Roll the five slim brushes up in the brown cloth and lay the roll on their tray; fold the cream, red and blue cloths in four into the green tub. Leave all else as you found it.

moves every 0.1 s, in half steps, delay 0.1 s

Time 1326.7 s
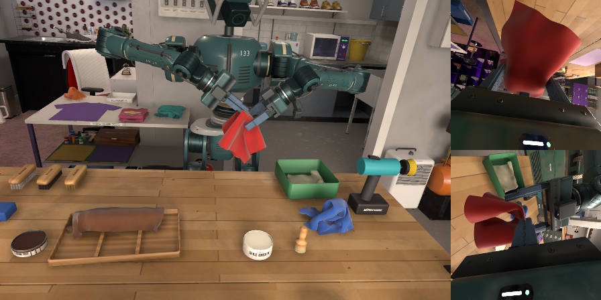C526 R518574473581558502558419502002e408535509 L517583473424566498503500400075e615556523

hold
hold
L500500500500500500490
hold
hold
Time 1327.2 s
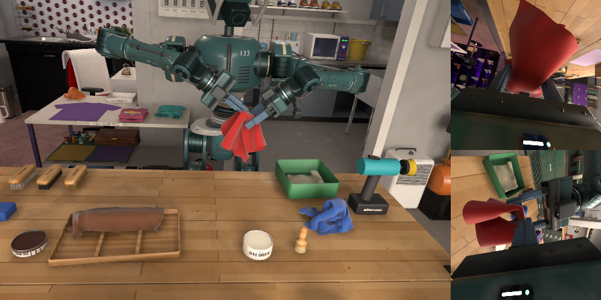C526 R518574473581558502558419502002e408535509 L517583473424566498503500400060e615556523

hold
L500500500500500500490
hold
hold
hold
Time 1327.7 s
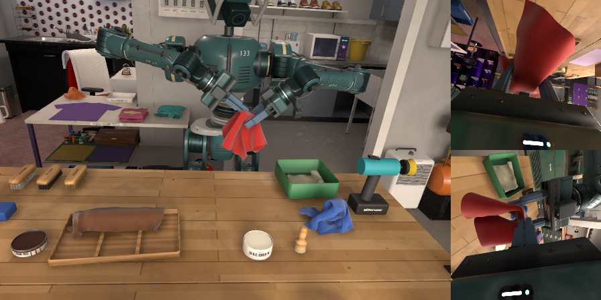C526 R518574473581558502558419502002e408535509 L517583473424566498503500400050e615556523

L500500500500500500490
hold
hold
hold
hold
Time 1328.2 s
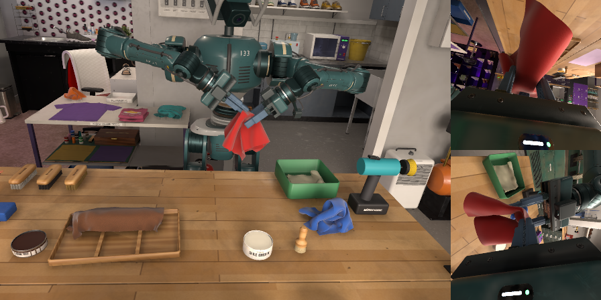C526 R518574473581558502558419502002e408535509 L517583473424565498503500400040e615556523

hold
hold
hold
hold
hold
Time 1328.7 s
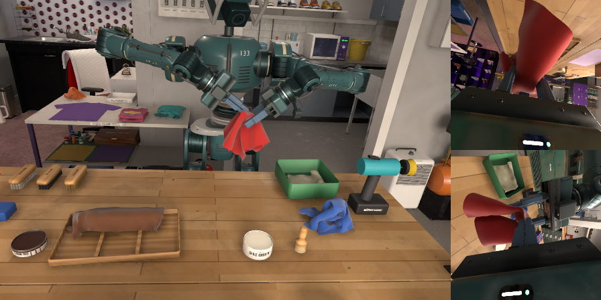C526 R518574473581558502558419502002e408535509 L517583473424565498503500400040e615556523

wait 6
L502500499500500500495
L504500500500500500490
L504500500
L507500501500500500494
L509500500
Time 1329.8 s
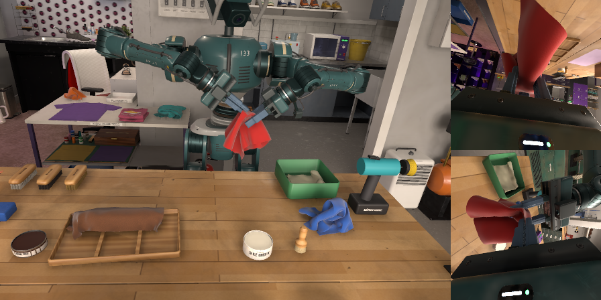C526 R518574473581558502558419502002e408535509 L518583473424565498503500400030e616556524

L507502501500500500497
L507502501
L507502501
L509502500
L509504500500500500497
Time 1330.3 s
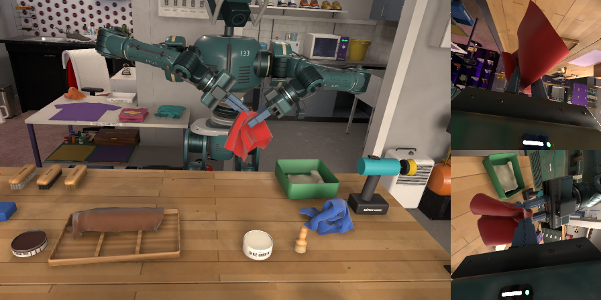C526 R518574473581558502558419502002e408535509 L520584473424565497503500400021e617557525

L508506499502500499496e503492503
L509506500e504494505
L509504500
L507506501500500500497
L504506500500500500496
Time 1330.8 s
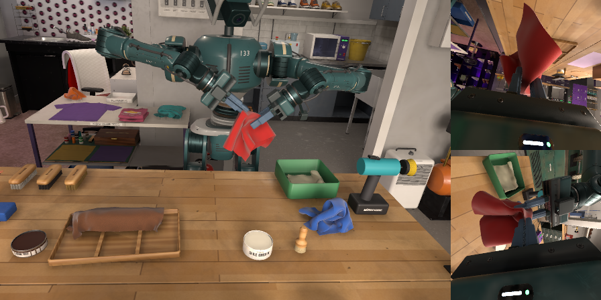C526 R518574473581558502558419502002e408535509 L523585473425566498503501400017e618556526

L504504500
L502502499500500500503
hold
L500500500
hold
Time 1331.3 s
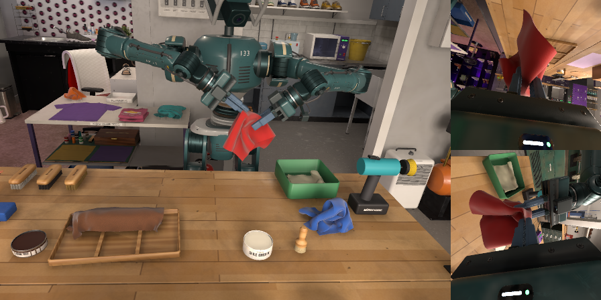C526 R518574473581558502558419502002e408535509 L523586473425566498503501400016e619557527

hold
hold
hold
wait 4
L500500500500500500511
hold
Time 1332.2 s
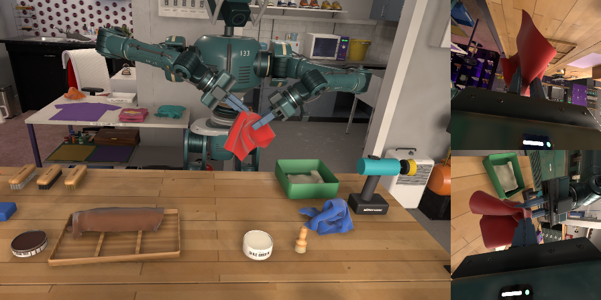C526 R518574473581558502558419502002e408535509 L523586473425566498503501400016e619557527

L502500499
hold
L500498500500500500512
L501498502
L503498501500500500514
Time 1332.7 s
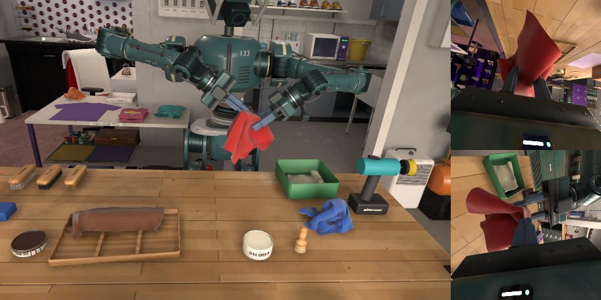C526 R518574473581558502558419502002e408535509 L524586473425566498503501400036e619557527

hold
L504496498500500500506
L506494499
L512492501498500501503
L518490501
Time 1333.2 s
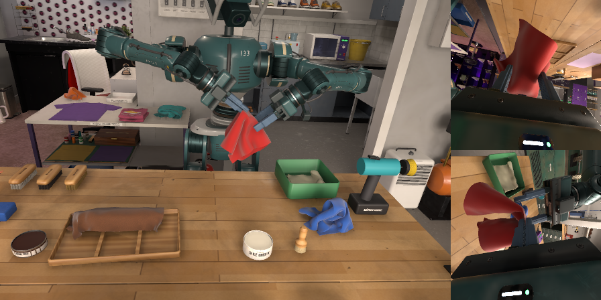C526 R518574473581558502558419502002e408535509 L525585473425566498503501400054e619557527

L524488500500500500503
L526488500
L527492501
L529496501501500502500
L528498499500502504500
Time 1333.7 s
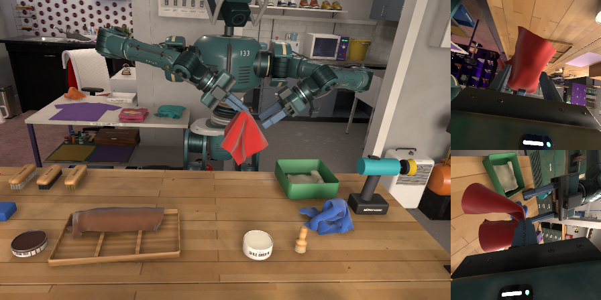C526 R518574473581558502558419502002e408535509 L531582473425566497503500400060e622556531

L530500493500504509500
L531502491500504511497
L532500488501504513500
L532500488500506515500
L530500489500506515500e502512505
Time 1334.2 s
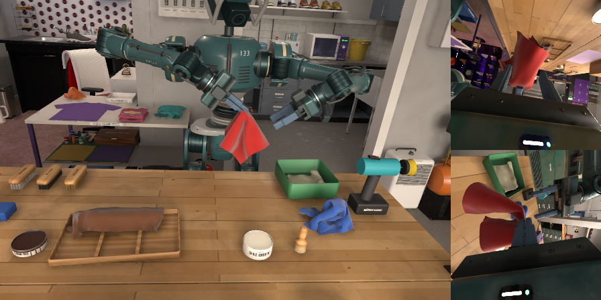C526 R518574473581558502558419502002e408535509 L539582472419559500500500400057e624559534

L528500490500506515500e502510504
L524502490499506513500e502506504
L518502492500504511500e500506500
L511498495e501504502
hold
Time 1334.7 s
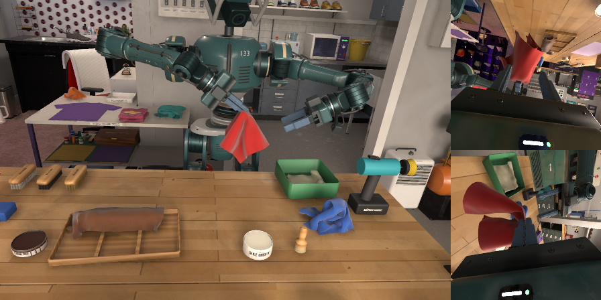C526 R518575473581558502558419502002e408535509 L547582469412548504495500400057e625562535

L500500500500500500500
hold
hold
hold
hold
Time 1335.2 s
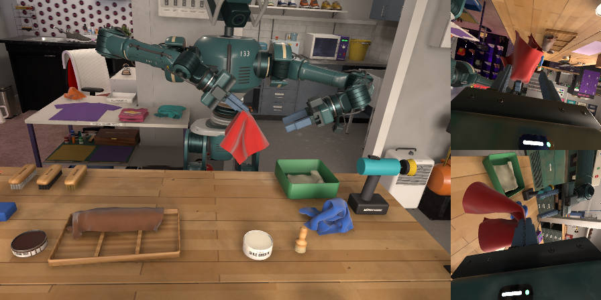C526 R518574473581558502558419502002e408535509 L547582469412547505495500400057e625562535

hold
hold
hold
hold
hold
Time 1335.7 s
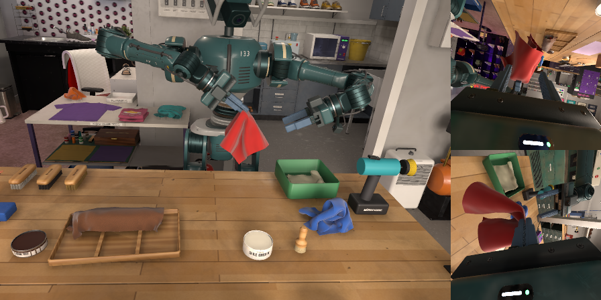C526 R518574473581558502558419502002e408535509 L547582469412547505495500400057e625562535

hold
hold
hold
hold
hold
hold
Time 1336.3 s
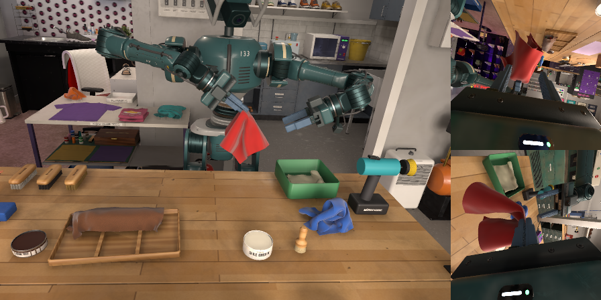C526 R518574473581558502558419502002e408535509 L547582469412547505495500400057e625562535

hold
hold
hold
hold
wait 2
R497490499 L498498501500498504496
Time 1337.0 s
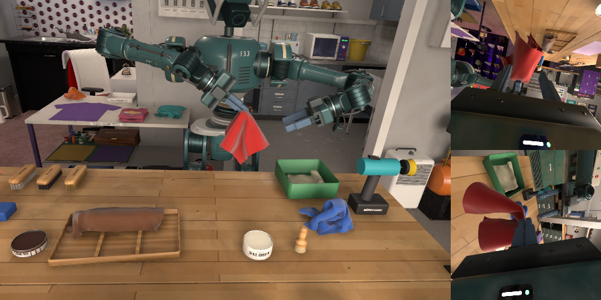C526 R518574473581558502558419502002e408535509 L547582469412547505495500400057e625562535

R495478498 L498494501500496511493
R493468499 L498494501500496515500
R491464500 L496492502500496515497
R491462500 L495492502501494517500
R489458500e493500503 L494490501500494520496
